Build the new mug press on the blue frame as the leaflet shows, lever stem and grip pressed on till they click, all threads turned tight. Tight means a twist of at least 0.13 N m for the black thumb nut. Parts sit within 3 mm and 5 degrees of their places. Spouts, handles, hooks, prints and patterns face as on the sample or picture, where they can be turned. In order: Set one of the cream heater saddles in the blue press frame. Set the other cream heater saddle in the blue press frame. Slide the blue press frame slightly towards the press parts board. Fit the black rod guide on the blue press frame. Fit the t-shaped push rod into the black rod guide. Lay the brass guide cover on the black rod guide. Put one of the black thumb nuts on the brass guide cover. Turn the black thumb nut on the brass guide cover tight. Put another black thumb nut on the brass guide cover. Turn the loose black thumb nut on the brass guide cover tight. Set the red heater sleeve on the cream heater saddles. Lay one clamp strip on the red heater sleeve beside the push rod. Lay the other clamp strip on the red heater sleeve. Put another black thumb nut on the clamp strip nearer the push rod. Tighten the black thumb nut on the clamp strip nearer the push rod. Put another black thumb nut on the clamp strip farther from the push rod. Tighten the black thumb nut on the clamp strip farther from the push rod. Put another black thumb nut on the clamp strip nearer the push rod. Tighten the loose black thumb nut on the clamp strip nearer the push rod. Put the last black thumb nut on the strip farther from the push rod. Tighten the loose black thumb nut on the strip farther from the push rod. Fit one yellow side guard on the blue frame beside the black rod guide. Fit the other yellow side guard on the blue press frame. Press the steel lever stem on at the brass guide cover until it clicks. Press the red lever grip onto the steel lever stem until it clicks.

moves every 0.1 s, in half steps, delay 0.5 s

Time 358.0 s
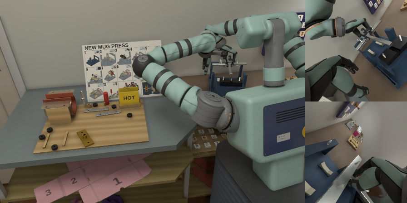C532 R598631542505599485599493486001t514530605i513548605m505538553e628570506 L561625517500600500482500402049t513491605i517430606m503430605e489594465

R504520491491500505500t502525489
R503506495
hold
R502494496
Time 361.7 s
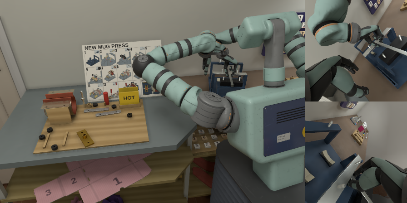C532 R597642534498599488600500490004t514528605i513550606m505538552e637572511 L561625517500600500482500402049t513491605i517430606m503430605e489594465

Rm500499506
Rt500501500m500501503
Rm500501503
hold
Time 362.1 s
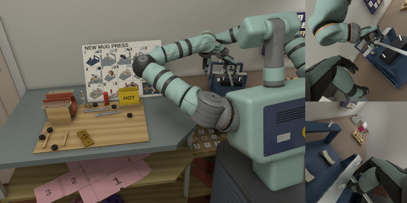C532 R597642534498599488600500490011t513523604i513555605m506538554e637572511 L561625516500600500482500402049t513491605i517430606m503430605e489594465

hold
R501474498m500500502 L503496499500524500500t500496500i501504500m500505500
R500450500500498500500 L503496499500544500500
R499442506503484499500 L501498498500532500500t500496500i500505500m500505500
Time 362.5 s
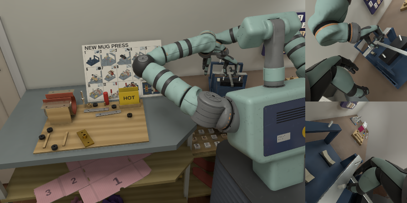C532 R597642534498599488600500490012t513522605i513556605m506537560e637572511 L561625516500600500482500402049t513491605i517430606m503430605e489594465

R498448514503466499500 Lt500496500i500505500m500504500
R498464523504454500500 Lt500499500i500501500m500501500
R497480530504446500500 Lt500494499i500504499m500503499
R496488533504442502500 L503496499t499499500i500501500m500501500
R495492535505442503500 Lt500494499i500505499m500503499
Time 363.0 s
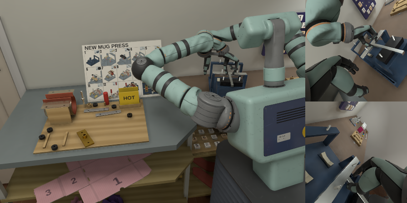C532 R597636534498599488600501491011t513523605i513556605m506536562e636569509 L561625517500600500466500406044t513489605i518433606m503433606e487598464

R495492535505444503500 Lt501487497i500509498m500505499
R496492533505444503500 Lt499500500i500499500m501500500
R495492535505444504500e535508516 Lt499503501m500499501
R496494538505444504500
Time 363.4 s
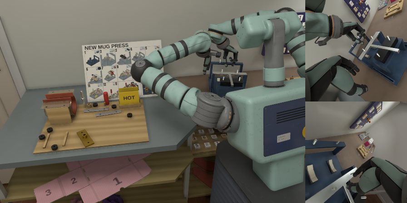C532 R597629539502600490597500524011t513523605i513556605m506537563e636563505 L561625517500600500461500408037t513486605i518437605m503436605e487599464

R497494540503444503500 Lm500499500
R493494543502442505500
R493494548502442505500
R494494552502446505500
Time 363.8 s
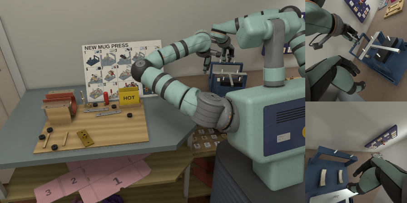C532 R595628548504600495578500563011t513523605i513556605m506537563e641562505 L561625517500600500461500408023t513477603i518443604m503440604e487599464

R492490560502454505500
R491490562502464505500
R495494540501480503500
hold
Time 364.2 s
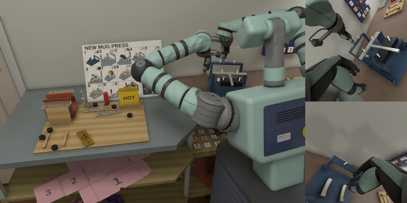C532 R593627557503600498543500590011t513523605i513556605m506537563e650564508 L561625517500600500461500408033t512483605i518438605m503438605e487599464

hold
hold
hold
hold
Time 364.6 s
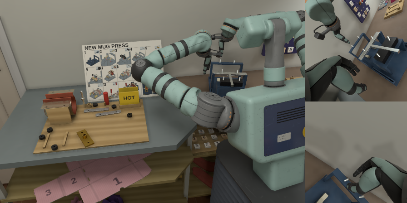C532 R591625571500600500508500600011t513523605i513556605m506537563e656569512 L561625517500600500461500408033t512483605i518438605m504438605e487599464

hold
R499496497 L503498499
R499496497
L501498498
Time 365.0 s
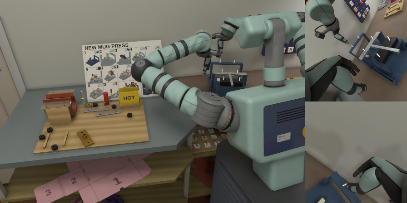C532 R591625572500600500505500600011t513523605i513556605m506537563e656570512 L561625517500600500461500408033t512483605i518438605m504438605e487599464

hold
hold
B499503502
B494512507
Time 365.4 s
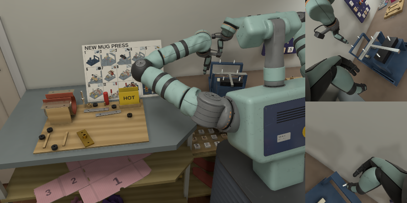C532 R591625572500600500506500600011t513523605i513556605m506537563e656570512 L562625517500600500461500408033t512483605i518438605m504438605e487599464

B488523515
B483535522
B479544527
B475550531
B473553534
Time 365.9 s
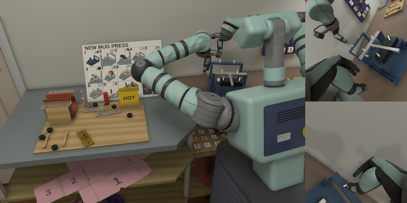C532 R590626572500600500505500600011t513523605i513556605m506537563e655570512 L561625516499600499462499408033t512483605i518438605m504438605e487599464

B473553534
B475549532
B478544528
B482536523
